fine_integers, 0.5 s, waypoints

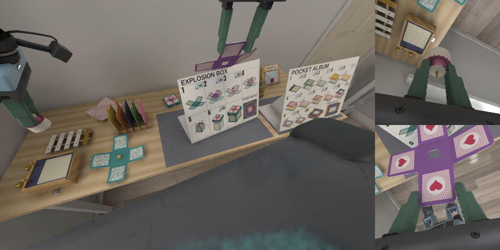R 396 -237 1252, 0 1 -100, -29 -96 -1, 50. L 441 221 1165, -5 35 -94, -99 -15 0, 23. Base. Head -22 53. Camera 152 -27 1365, 56 -22 -79, -37 -93 0
39602,-23674,125158,-31017,4570,-24,5044,44062,22083,116466,-21893,18723,3903,2289,0,0,0,-3789,9191

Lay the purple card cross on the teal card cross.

39655,-23753,125114,-31015,4569,-26,4810,44034,22080,116531,-21891,18721,3907,2017,-2368,5519,143,-3621,9029
